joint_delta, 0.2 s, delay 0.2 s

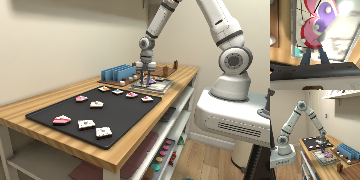R joints 9 28 121 0 31 62, 496 -71 923, 0 0 -100, -94 -33 0, 26. Torso joints 538. Base. Camera 107 847 1200, 42 -85 -31, -89 -45 4

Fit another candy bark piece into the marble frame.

R492473494500532501500 B500500500
